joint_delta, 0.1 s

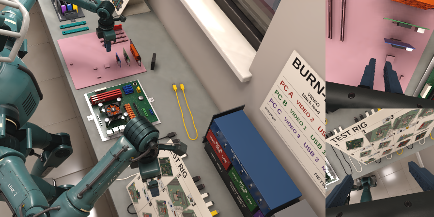R joints 120 65 -86 89 98 -113 28, 446 -401 362, 17 -1 -98, -4 -100 0, 110. L joints 98 69 -106 100 92 -81 40, 446 376 89, 0 -1 -100, 17 -99 1, 18. Torso joints 322. Base. Camera 296 -757 1170, 23 55 -80, 96 -25 11

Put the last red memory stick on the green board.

L485521514397506494377500 B500500500
